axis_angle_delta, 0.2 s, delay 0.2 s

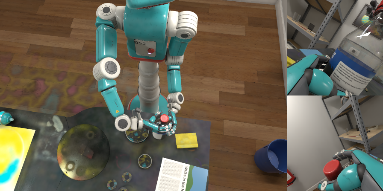R 367 122 239, -70 69 -20, 70 71 -1, 48, tips 10 2 82, 16 60 82, 4 60 83, -6 27 43, -14 26 39. L 372 123 99, 74 -68 0, -68 -74 -5, 57, tips 11 9 81, 13 -58 83, 3 -58 83, -8 -58 81, -18 -55 72. Camera 622 103 1022, -39 -9 -91, -16 99 -3

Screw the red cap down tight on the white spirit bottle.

right position: -0.1 0.0 0.1; rotation: 0.33 -0.44 -0.83 0.1; gripper: 4.8; thumb: 0.0 0.0 0.0; ring: -0.1 0.0 0.1; little: 0.0 0.0 0.0
left position: 0.0 0.0 0.0; rotation: 0.76 0.65 -0.05 0.1; gripper: 4.2; thumb: -0.1 -3.7 -0.1; index: 0.0 2.4 -0.4; middle: 0.0 1.5 -0.3; ring: 0.0 0.7 -0.1; little: 0.1 0.3 0.0
